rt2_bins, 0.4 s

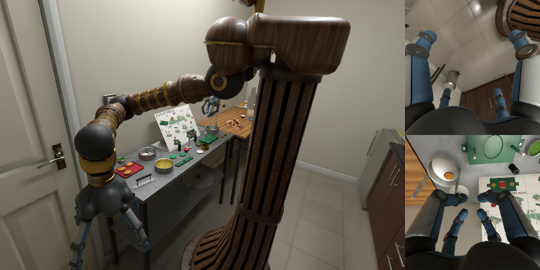R 406 -718 213, 31 -9 -95, 85 48 24, 40, tips 0 -30 178, 30 0 178, 0 30 179, -30 0 179. L 289 587 240, 0 0 -100, 0 -100 0, 195, tips 0 110 179, 110 0 179, 0 -110 179, -110 0 179. Base. Camera -57 900 731, 27 -88 -40, -95 -32 6

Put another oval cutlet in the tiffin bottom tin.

0 141 204 121 130 135 128 203 128 128 128 128 128 128 128 128 128 128 128 128 128 128 128 128 128 128 0 128 128 128 128 128 128 128 128 128 128 128 128 128 128 128
